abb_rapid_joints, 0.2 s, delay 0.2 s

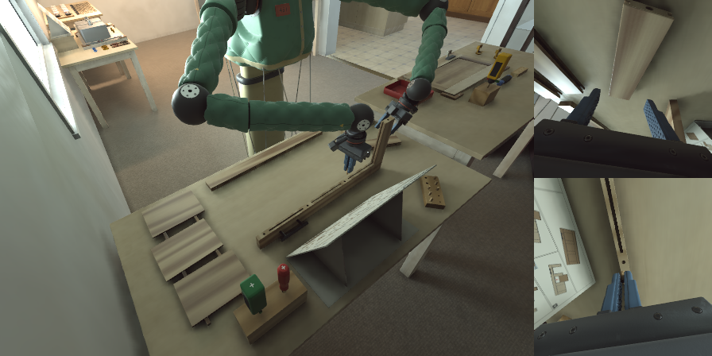R joints 66 45 -86 105 70 -82 -33, 719 -187 121, -1 0 -100, -100 -6 1, 6. L joints 68 52 -99 109 99 -53 -68, 611 151 78, -22 -50 -84, 91 -40 0, 71. Torso joints 829. Base. Camera 1167 -803 782, -62 37 -69, 57 82 -7
T_ROB_R: MoveAbsJ [65.9,45.1,-86.0,104.9,70.3,-81.9,-33.0], vmax, fine, tool0;
T_ROB_R: g_MoveTo 6.2;
T_ROB_L: MoveAbsJ [67.8,52.2,-98.8,108.9,99.5,-53.0,-67.9], vmax, fine, tool0;
T_ROB_L: g_MoveTo 70.6;
Set_torso [828.6];
Set_base [0.0,0.0,0.0];

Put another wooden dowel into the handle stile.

T_ROB_R: MoveAbsJ [64.1,45.2,-86.3,104.1,68.7,-80.2,-31.5], vmax, fine, tool0;
T_ROB_R: g_MoveTo 0.0;
Set_base [0.1,0.0,0.0];
